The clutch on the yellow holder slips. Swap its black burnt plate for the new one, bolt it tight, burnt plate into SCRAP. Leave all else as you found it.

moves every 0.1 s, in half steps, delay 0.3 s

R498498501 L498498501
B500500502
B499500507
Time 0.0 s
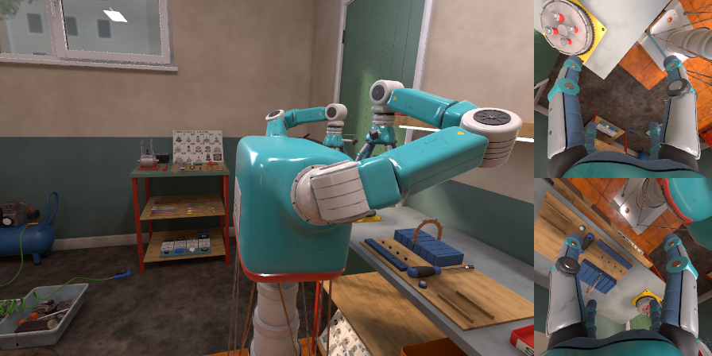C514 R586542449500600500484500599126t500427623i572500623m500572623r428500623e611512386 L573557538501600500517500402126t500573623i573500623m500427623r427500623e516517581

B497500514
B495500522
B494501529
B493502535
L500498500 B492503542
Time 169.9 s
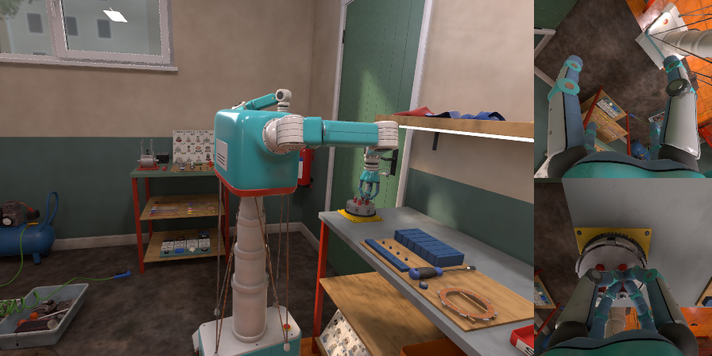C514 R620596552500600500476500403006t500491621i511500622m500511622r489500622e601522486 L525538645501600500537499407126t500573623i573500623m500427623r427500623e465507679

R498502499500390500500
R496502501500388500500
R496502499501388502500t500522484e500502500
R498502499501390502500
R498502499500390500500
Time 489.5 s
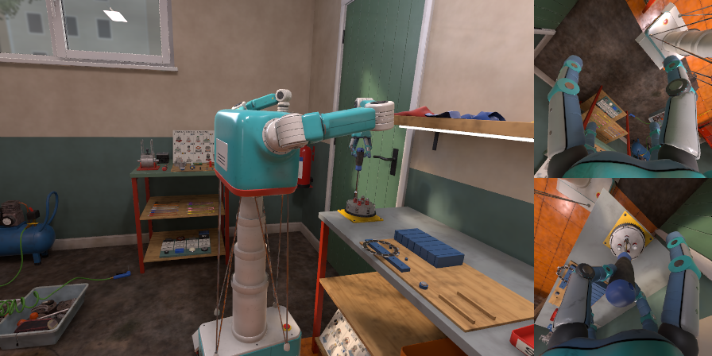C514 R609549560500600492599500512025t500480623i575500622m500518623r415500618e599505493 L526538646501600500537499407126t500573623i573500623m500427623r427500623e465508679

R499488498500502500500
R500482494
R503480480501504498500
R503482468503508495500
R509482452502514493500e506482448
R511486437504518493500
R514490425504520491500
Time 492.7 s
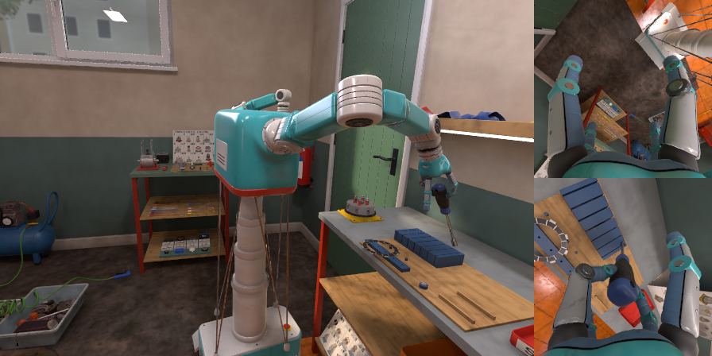C514 R635562444547588510544487411025t500480623i575500622m500518623r415500618e549495403 L525538645501600500537499407126t500573623i573500623m500427623r427500623e465508679

R497546476513514494500
R497538488509510495500
R498528494
R498520499t500531478m500457460
R500512500
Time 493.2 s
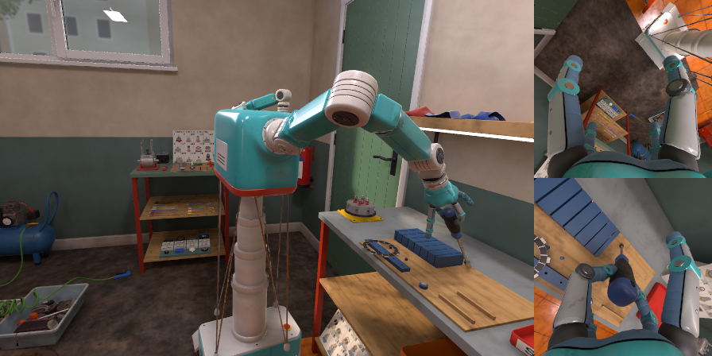C514 R636576433555582513525499403025t500480623i575500622m500518623r415500618e548496403 L526538645501600500537499407126t500573623i573500623m500427623r427500623e465508679

hold
hold
hold
Rt500529480m500459464
Rt500524486i499500501m500464474
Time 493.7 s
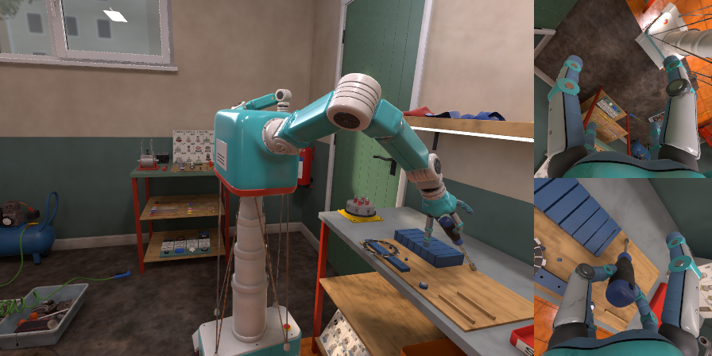C514 R635580433556582513524500403025t500480622i575500622m500518623r415500618e550497403 L525538645501600500537499407126t500573623i573500623m500427623r427500623e465508679

Rt500518491m500471482
Rt500515493m500475486
Rt500513495m500478489
Rt500512495m500481491
R498500499501500502500t500510496i501500499m500484493
R489508497498500509500m500485493
R479520493496500514500t500509496m500486493
R473530493495500518500m500486494
R469538492495500524500m500487494
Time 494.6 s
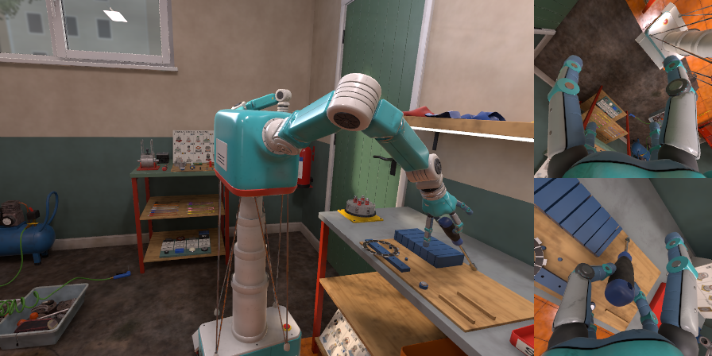C514 R634580433554583513524500403027t500478623i575500622m500518623r415500618e550497403 L525538645501600500537499407126t500573623i573500623m500427623r427500623e465508679

R469544492493500527500t500509497
R469548492493500527500
R473546493493500525500m500488495
R477546494493500525500
R480550495495502524500
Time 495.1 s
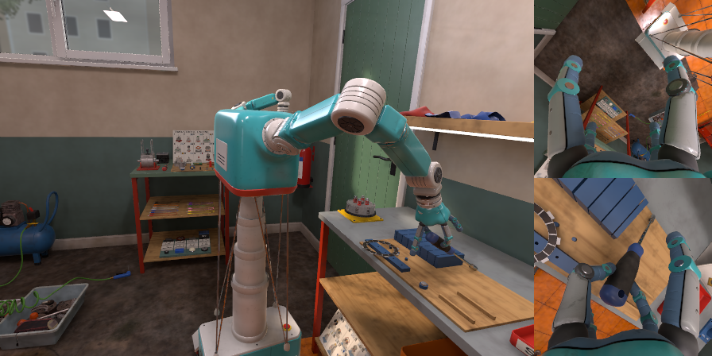C514 R625593430532594507524500403027t500477624i576500622m500518623r415500618e553500403 L526538645501600500537499407126t500573623i573500623m500427623r427500623e465508679

R484548496495500524500
R489542499494500523500e535528513
R493538498495500518500e534522515
R496530499496500514500
R496524499497500511500
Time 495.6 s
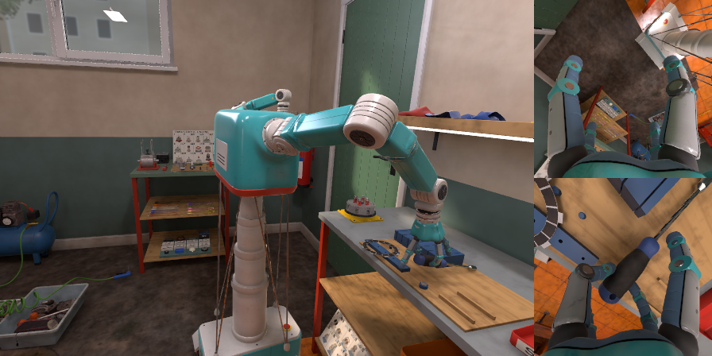C514 R620606429512599503523500403027t500478624i576500622m500518623r415500618e562508405 L526538645501600500537499407126t500573623i573500623m500427623r427500623e465507679

R498518499498500509500
R498514499498500509500
R498508501
hold
hold
